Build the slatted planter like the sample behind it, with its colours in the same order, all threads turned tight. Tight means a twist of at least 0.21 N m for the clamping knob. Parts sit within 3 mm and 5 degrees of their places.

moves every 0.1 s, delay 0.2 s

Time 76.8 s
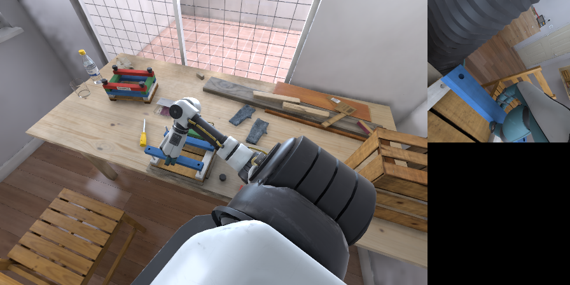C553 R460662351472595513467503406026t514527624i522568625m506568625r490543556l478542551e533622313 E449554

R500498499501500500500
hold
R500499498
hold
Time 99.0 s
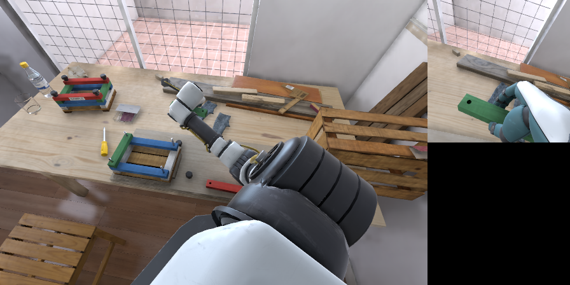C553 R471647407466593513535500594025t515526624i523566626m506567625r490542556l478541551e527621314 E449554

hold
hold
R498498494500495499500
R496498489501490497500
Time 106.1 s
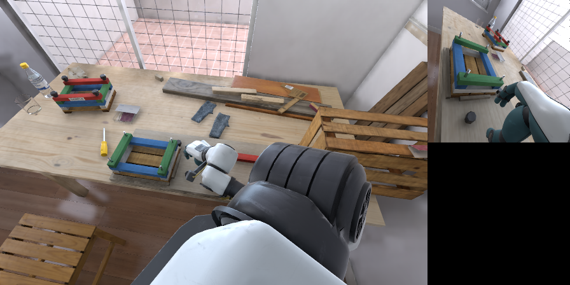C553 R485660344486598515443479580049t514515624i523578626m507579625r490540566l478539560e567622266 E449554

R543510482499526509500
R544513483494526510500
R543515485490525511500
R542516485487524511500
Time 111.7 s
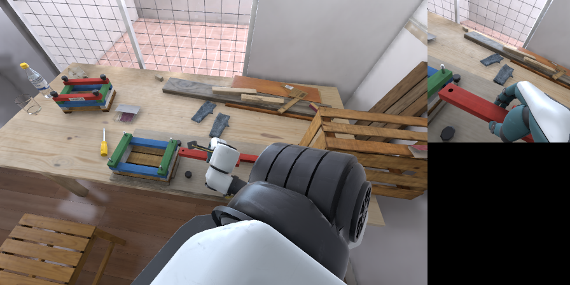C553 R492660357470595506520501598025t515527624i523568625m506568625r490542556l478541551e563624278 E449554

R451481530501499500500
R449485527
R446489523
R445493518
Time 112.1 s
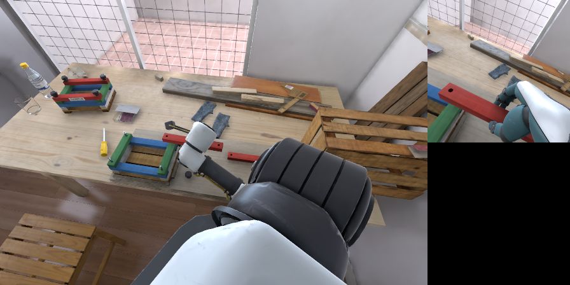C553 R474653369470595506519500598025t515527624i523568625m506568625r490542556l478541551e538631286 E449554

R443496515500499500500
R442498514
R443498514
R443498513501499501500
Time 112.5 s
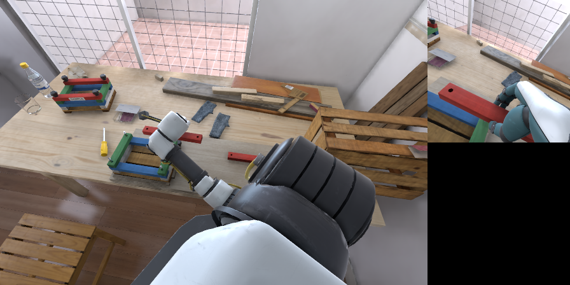C553 R452652376470595505518501598025t515527624i523568625m506568625r490542556l478541551e512630290 E449554

R448499511
R456502509
R470506506500500500500
R485510502
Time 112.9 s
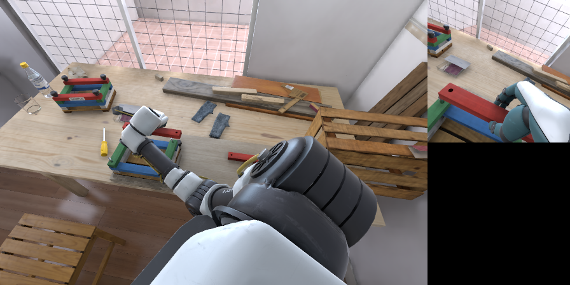C553 R432653381470595505517500599025t515527624i523568625m506568625r490542556l478541551e494624294 E449554

R497509500
R501505499
hold
hold
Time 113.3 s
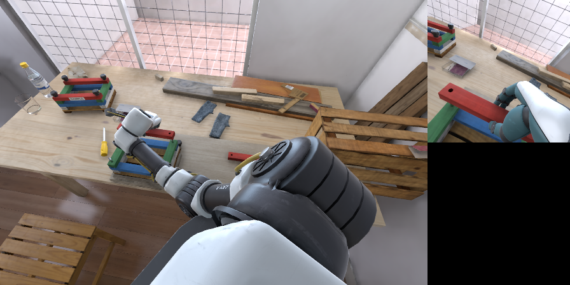C553 R428656382470595505517500599025t515527624i523568625m506568625r490542556l478541551e491622295 E449554

hold
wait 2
R501497497
Rt503537484r500501499
hold
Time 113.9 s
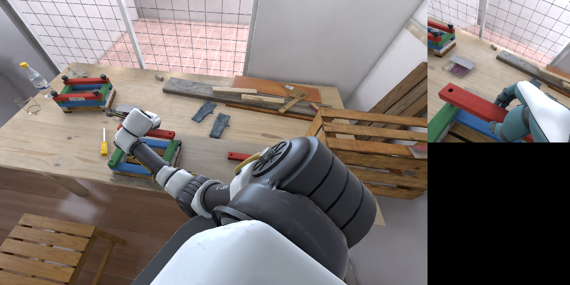C553 R428656381470595505517500598025t515527624i523568625m506568625r490542556l478541551e492622295 E449554

hold
hold
R501499498501499500500
R501501497
R501503496501499500500
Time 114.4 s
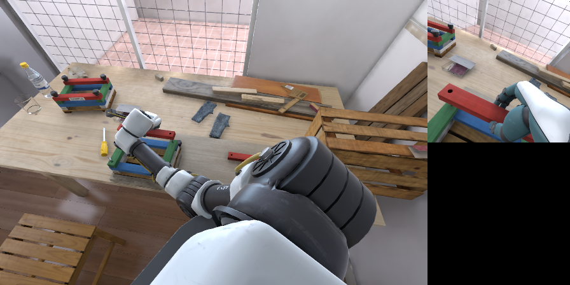C553 R428656381470595505517500599025t514527624i523568625m506568625r490543556l478541551e492622294 E449554

R500503497
R500503498
R500503499
R500504499
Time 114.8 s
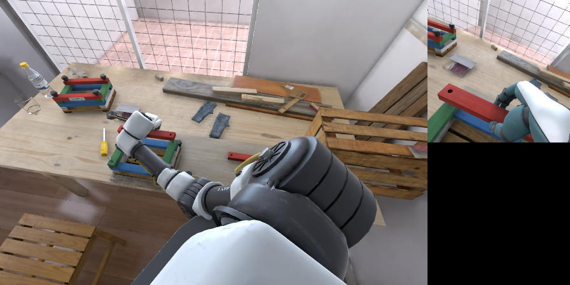C553 R428658381470595506516499599025t514527624i523568625m506568625r490543556l478541551e492623293 E449554

R501504499
R501504499
R500503499
R500503499
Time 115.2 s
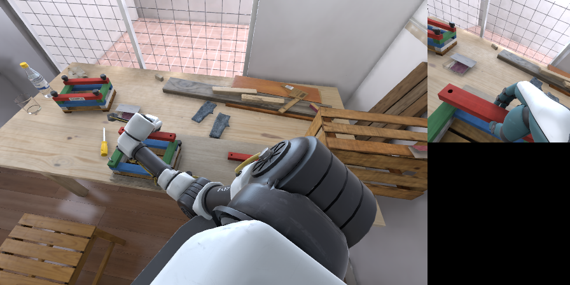C553 R428660381470595505516499599025t514527624i523568625m506568625r490543556l478541551e493623293 E449554

R500503499
R500503499
R500504498
R500504498
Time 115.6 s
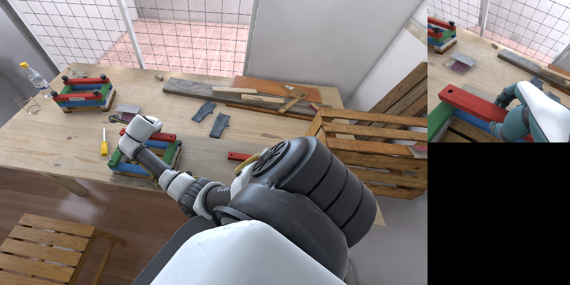C553 R428662381470595506516499599025t514527624i523568625m506568625r490543556l478541551e493623293 E449554

R501505498
R500498499
R501498499
hold
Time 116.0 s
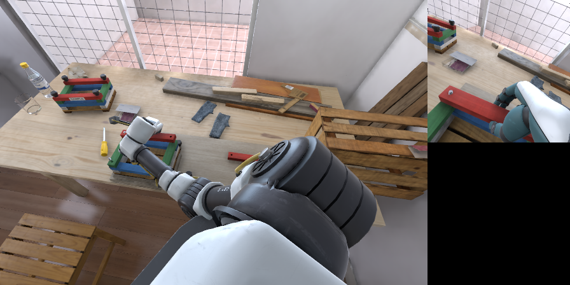C553 R428663381470595506516499599025t514527624i523568625m506568625r490543556l478541551e493623294 E449554

hold
hold
hold
R500496498
R500495498
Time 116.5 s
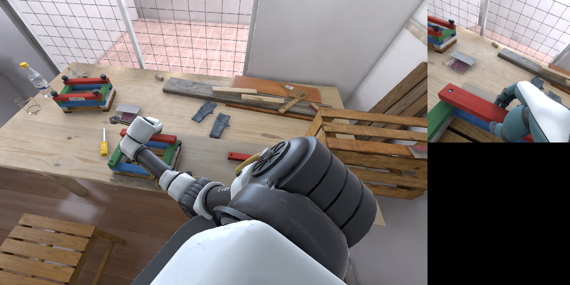C553 R428663381470595506516499599025t514527624i523568625m506568625r490543556l478541551e493623294 E449554

hold
R500497499
hold
hold
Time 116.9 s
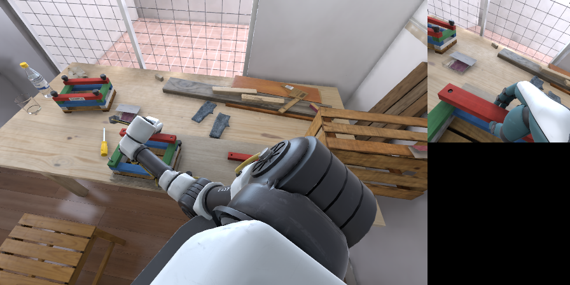C553 R428663381470595506516499599025t514527624i523568625m506568625r490543556l478541551e493623293 E449554

hold
R500497499500500501500
R500498498
R500501498
R500503498
R500503499
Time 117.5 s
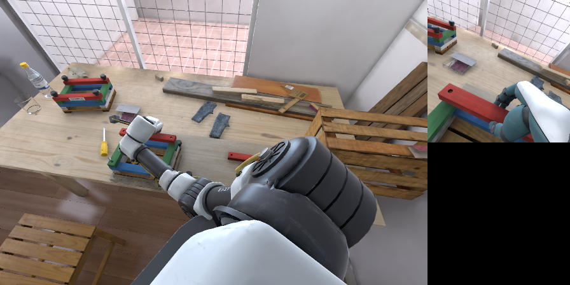C553 R428663380469595505516500599025t514527624i523568625m506568625r490543556l478541551e493623293 E449554

R500503499
R501503499
R501502499
hold
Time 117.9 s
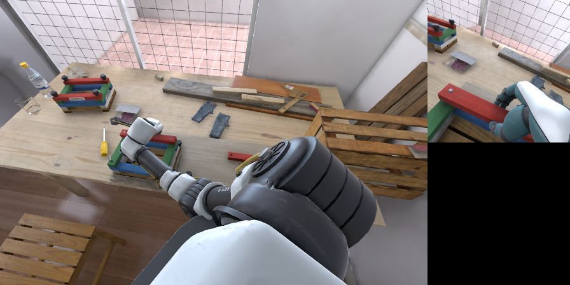C553 R428665381469595505516500599025t514527624i523568625m506568625r490543556l478541551e493623293 E449554

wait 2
Rt501520494i499490497m500490496
R499499499t499500500i500499500m500499500
R499498499t500498500i500502500m500502500
R500495498t500497500i500504500m500504500
R500487498t501489499i500511500m500510500r500499502l500499501
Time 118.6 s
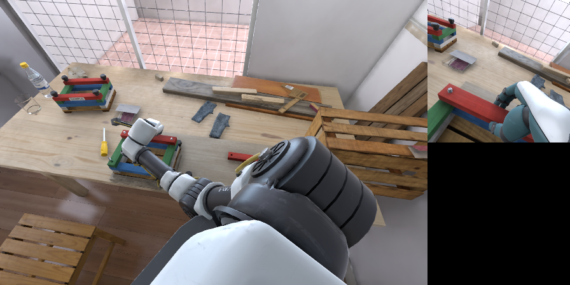C553 R428666381469595506516500599028t514525625i523568625m506568625r490543556l478541551e493623294 E449554

R503478499t501488499i500511500m500511500r500498506l501498505
R513473501503500498500t501493500i501505500m500505500r500499504l500499504
R526475504505501495500m501501500r500499503l500499503
R542484504507501493500t500501500r500499505l501499504
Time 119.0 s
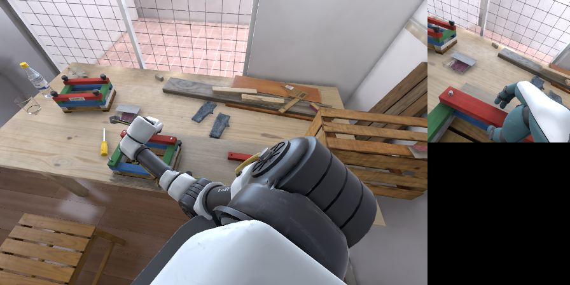C553 R429660381469595506516499599050t515514624i523579625m506579625r490541559l478540554e494624293 E449554

R553491504508501493500t500501500
R560497502508501493500t500501500r500500504l501500504
R560497500507501494500l500500502
R560498499507501495500
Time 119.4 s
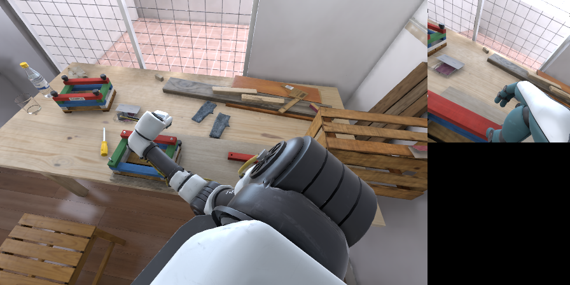C553 R446655383477596515517488598049t515515624i524579625m507579625r490540565l479539558e508629291 E449554

R560499498507501495500
R560500498506501495500
R560501497505501495500
R559502495503501494500
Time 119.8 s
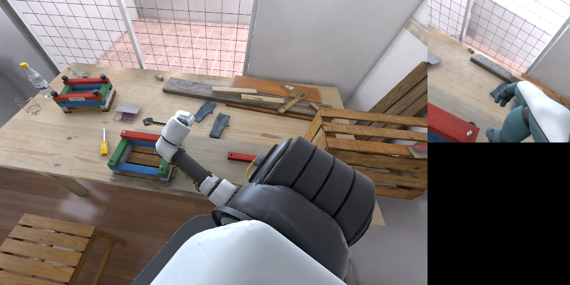C553 R470655384484596525517478596048t515515624i524579625m507579625r490540566l479539560e530631290 E449554

R558505492500501492500
R556508489496501490500
R556512487494501489500
R555514486492501489500
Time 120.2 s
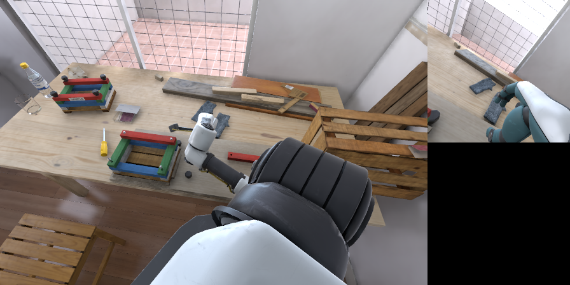C553 R494657382493596527516474595048t515515624i524579625m507579625r490540566l479539560e555625291 E449554

R554515485490502489500
R553515484489502488500
R553515484489501488500
R553515484490501488500
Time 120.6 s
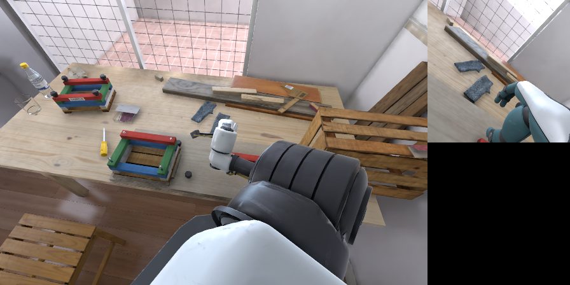C553 R516663376508598516514483598048t515515624i524579625m507579625r490540566l479539560e575612295 E449554

R553515484490501488500
R548517485490501489500
R541518488491501490500
R526519492
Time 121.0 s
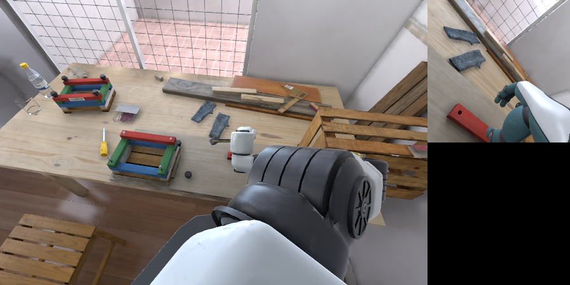C553 R538669369523597502514494599048t515515624i524579625m507579625r490540566l479539560e588594302 E449554

R511518496498501497500
R501512499
hold
hold
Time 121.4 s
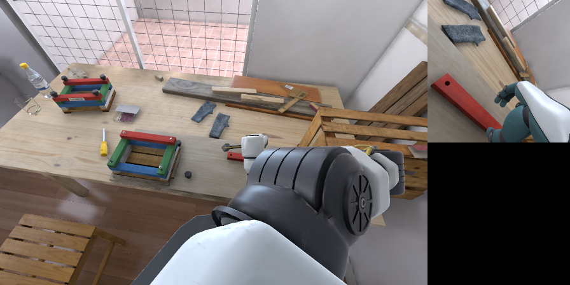C553 R548677366530595496515500599048t515515624i524579625m507579625r490540566l479539560e588597298 E449554

hold
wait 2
R498499500
R497499500
hold
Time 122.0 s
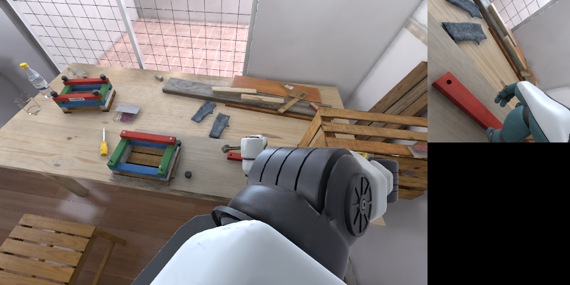C553 R548678366530595496515500599048t515515624i524579625m507579625r490540566l479539560e588598298 E449554

hold
R499499500
hold
R499500500t500504500i500496500m500496500
R499506500t500507499m500496499l500501499
R499513500500501500500t500503500m500497500l500501500
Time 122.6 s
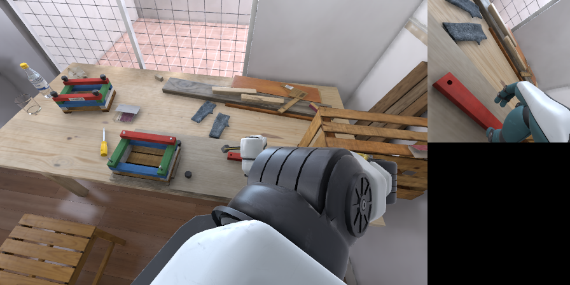C553 R548678366530595496515500599048t515515624i524578625m507579625r490540566l479539560e587598297 E449554

R499519500t501509499i499496499m500495499r500500499l500500499
R499520500t500499500i500499500m500500501r500500501l501500501
R499517500i500501500m500501500
R498512500t499495501r500500501
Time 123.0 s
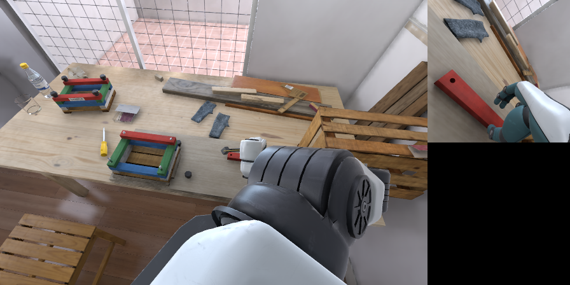C553 R548684366530595495516500599035t516523624i523573625m507573625r490540565l478539559e583606292 E449554

R499507500
R499502500
R499499500
hold
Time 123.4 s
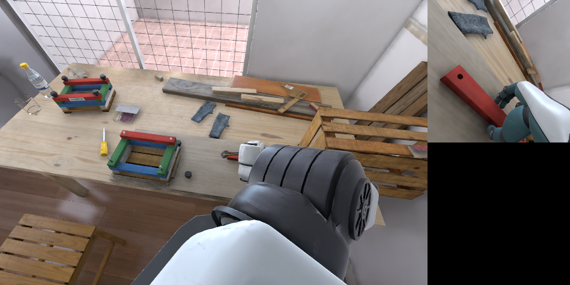C553 R548689366530595495516500599041t515518624i524575625m507575625r490540567l479539560e580609290 E449554

hold
Rt500506500i500496500m500496500
hold
Rt500506500i500496500m500496500
Rt500505500i500496500m500496500
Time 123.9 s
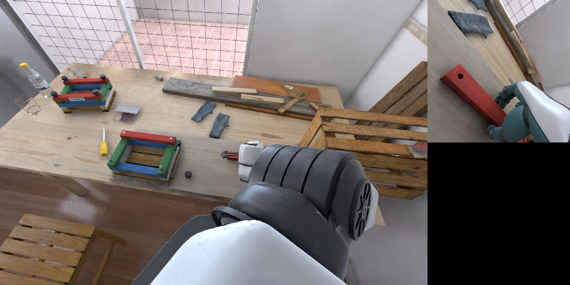C553 R548689367530595495516500599034t515523625i524572625m507572625r490540567l479539560e580609290 E449554

Rt500505499i500496500m500496500
Rt500500499i500499500m500498500
Rt501514496i499495499m499494498r500500498l500500499
Rt503529490i498488496m499488495r500500497l500500497
Rt505539484i498482495m499483493r500500497
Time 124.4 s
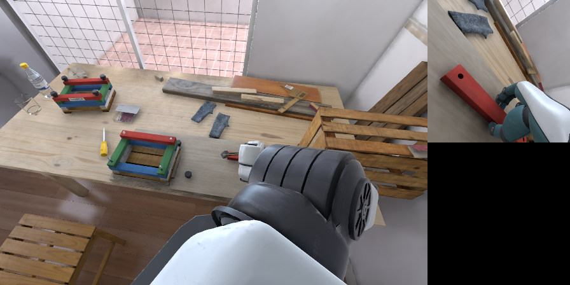C553 R548689367530595495516500599030t515524624i524569625m507569625r490540567l479539560e580609290 E449554

Rt504536484i498482494m499482492r500500497l501500497
R499493500i498481494r500500497
R499483500t504535485r500500497l501501498
R495471501r500500497l500500498
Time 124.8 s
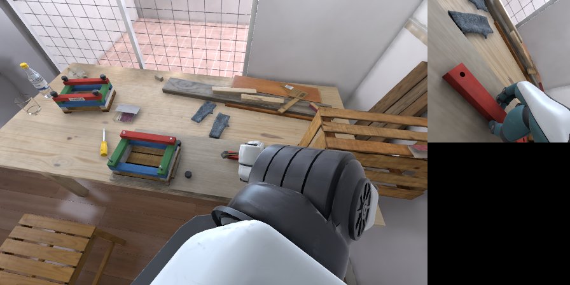C553 R548689366530595495516500599026t515528624i523569625m505569625r490540563l479539556e581609291 E449554

R488461501499499501500
R477458502499496503500r500501497l500500498
R464458502499493504500
R455461503498492505500
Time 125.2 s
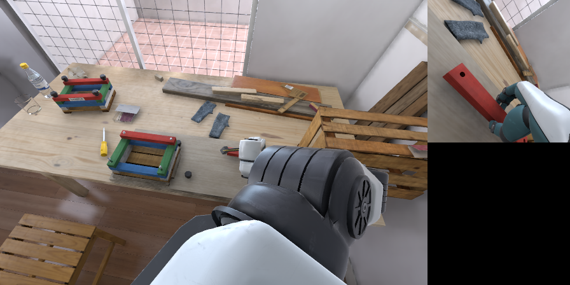C553 R545677367529596495515500599026t515528624i523569625m505569625r490540560l479540554e587598299 E449554

R451462503498491506500t503535485r500501498l500501498
R450462504499491506500
R451462504499491506500
R451464503499489507500r499501499l500501499
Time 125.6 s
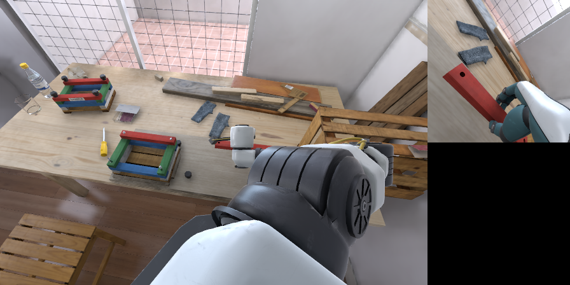C553 R528662368522597497503503600026t515528624i523569625m505569625r490541557l479541552e585593308 E449554

R449467502499486507500
R447473500498481507500
R446479497498477507500
R448486495499473507500
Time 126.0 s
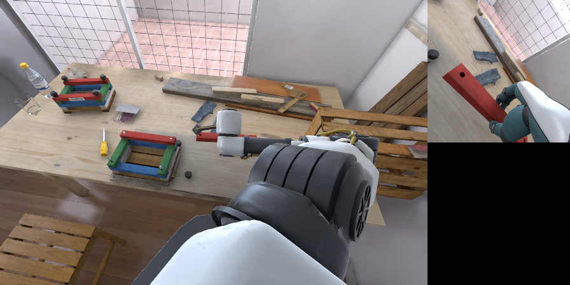C553 R509649369514599498486504599026t515528624i523569625m505569625r490542556l478542551e578600311 E449554

R452493494499471507500
R456498494500470507500
R458499493500470507500
R458500493501470506500
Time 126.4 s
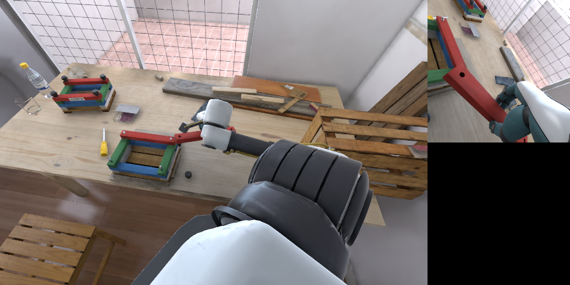C553 R489644368505600499451503587026t515528624i523569625m505569625r490542556l478542551e569610309 E449554

R458499493501470506500
R458500493502470506500
R459500493502470506500
R461500492503470505500
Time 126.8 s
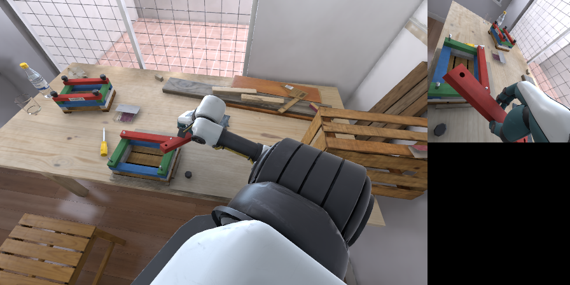C553 R473644365497600501420497560026t515528624i523569625m505569625r490542556l478542551e558617309 E449554

R464500492504470505500
R467500491504470505500t502535485r500501500
R470501491504471504500
R473502490505471503500
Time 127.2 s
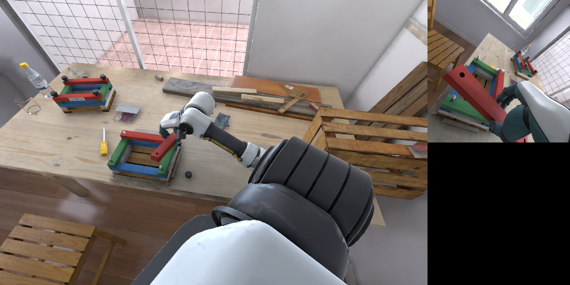C553 R458645362489599502403489523026t515528624i523569625m505569625r490542556l478542551e546621310 E449554

R475503489505470503500
R477503489506470503500
R478502490506470503500
R479502489506470503500
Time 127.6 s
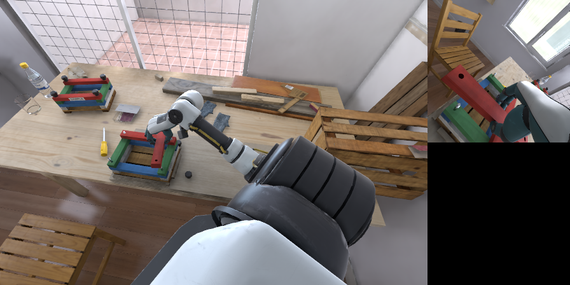C553 R447646358484599503403485482025t514528624i523569625m505569625r490543556l478542550e533622312 E449554

R479502489507470502500
R479503489507471502500
R478503489507471502500
R478503489508471502500
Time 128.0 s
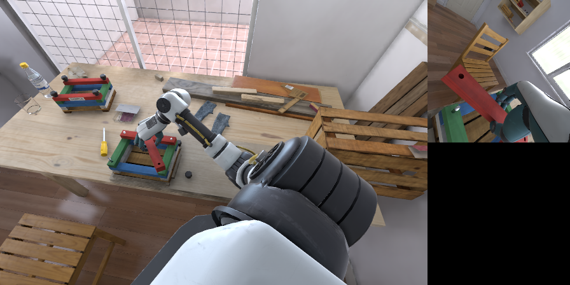C553 R439648355479598504419485444025t514528624i523569625m505569625r490543556l478542550e518621313 E449554

R478502489508470502500
R479502488509470502500
R479502488509471502500
R481503489508474502500
